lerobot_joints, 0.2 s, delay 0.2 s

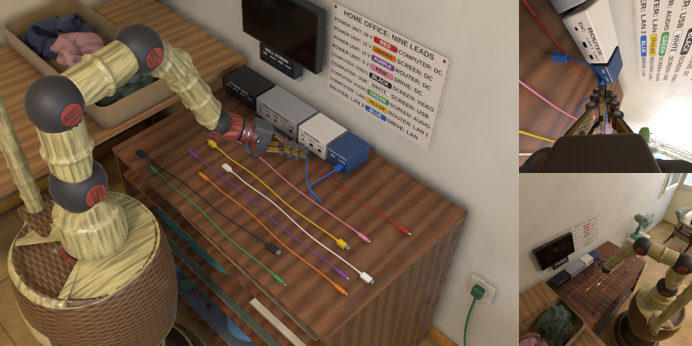R joints -8 1 77 76 -119 45 64, 671 -80 808, 69 -53 -49, 39 -30 87, 2. Torso joints 140. Base. Camera -301 -990 2063, 46 53 -71, 73 -68 -2
{"j1.pos": -8.2, "j2.pos": 1.1, "j3.pos": 76.8, "j4.pos": 76.2, "j5.pos": -118.5, "j6.pos": 44.7, "j7.pos": 63.9, "grip.pos": 1, "t1.pos": 140.4, "forward.pos": 0.0, "left.pos": 0.0, "turn_left.pos": 0.0}

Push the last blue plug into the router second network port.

{"j1.pos": -11.6, "j2.pos": 2.5, "j3.pos": 74.9, "j4.pos": 76.6, "j5.pos": -111.1, "j6.pos": 47.4, "j7.pos": 62.1, "grip.pos": 0, "t1.pos": 140.4, "forward.pos": 0.0, "left.pos": 0.0, "turn_left.pos": 0.0}
